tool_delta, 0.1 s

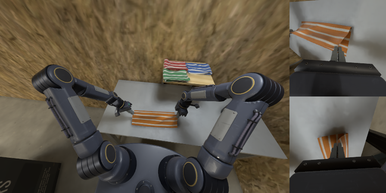R 260 696 347, -8 99 -14, -7 -15 -99, 2. L -102 698 377, 54 84 -4, -84 54 6, 2. Base. Head 8 52. Camera 791, 0 79 61, 100 0 0

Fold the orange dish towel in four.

R500479513495500500498 L481509513500500500499 B500500500 E499500
